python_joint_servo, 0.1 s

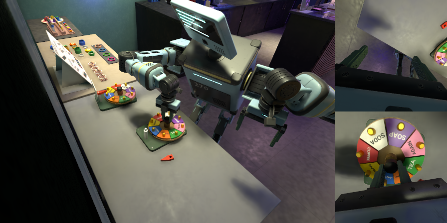R joints 129 26 -89 113 -83 91 -102, 433 -67 90, 0 0 -100, -16 99 0, 30. L joints 152 59 -88 103 -68 112 -131, 457 328 266, 0 0 -100, 0 -100 0, 110. Torso joints 318. Base. Camera 1009 329 740, -62 -43 -65, -60 80 5
right.servo_j([2.254, 0.460, -1.547, 1.975, -1.448, 1.595, -1.780])
right.gripper.move(0.030)
left.servo_j([2.647, 1.027, -1.532, 1.798, -1.191, 1.957, -2.289])
left.gripper.move(0.110)
torso.move(0.318)
base.move(0.000, 0.000, 0.000)

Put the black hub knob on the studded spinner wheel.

right.servo_j([2.244, 0.461, -1.556, 1.979, -1.463, 1.585, -1.744])
right.gripper.move(0.020)
